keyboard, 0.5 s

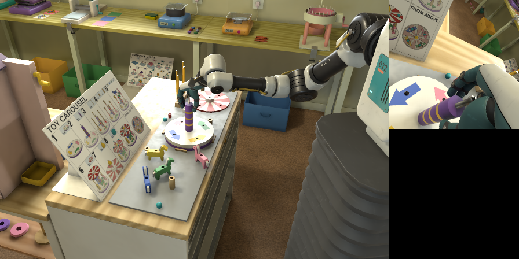R -21 704 1142, 0 100 0, -78 0 63, 36, tips 15 21 124, 24 73 125, 7 72 125, -10 40 66, -21 39 60. Base. Camera 1652, 0 58 81, 100 0 0

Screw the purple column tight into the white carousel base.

> r1 s1 e25 x11 thumb 0 2 0 index 0 -9 0 middle 0 -10 0
